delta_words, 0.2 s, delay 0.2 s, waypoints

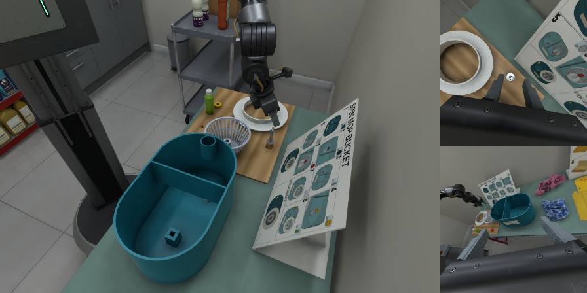R -466 245 262, 83 55 4, -15 30 -94, 110. L 176 552 636, 40 91 7, 15 1 -99, 40. Base. Camera 705, 0 74 68, 100 0 0

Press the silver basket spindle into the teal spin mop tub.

R right 0 L right 6 down 19 away 5 cw 6 tipright 2 B500500500
